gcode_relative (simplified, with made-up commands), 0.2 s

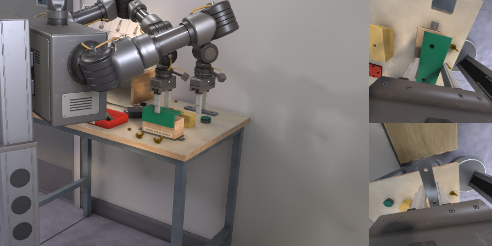R 541 -130 140, 0 -1 -100, -92 -39 0, 27. L 470 17 110, 0 0 -100, -92 -39 0, 55. Base. Camera -547 -1455 649, 58 75 -32, 80 -59 7

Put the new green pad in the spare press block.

T1 G91 G1 X0.0 Y0.0 Z0.0 A0.0 B0.0 C0.0 S0.0
T2 G91 G1 X-0.5 Y0.6 Z-4.9 A0.0 B0.0 C0.0 S45.0
